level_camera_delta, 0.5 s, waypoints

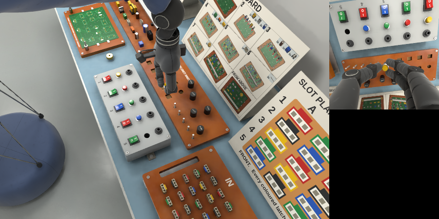R 11 668 543, 0 100 1, -23 -1 97, 8, tips 0 -16 177, 15 14 178, -15 14 178. Base. Camera 779, 1 83 56, 100 -1 0

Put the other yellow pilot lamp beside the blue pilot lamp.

R456503390500497501492t500505498i500497499m500496498 B500500500
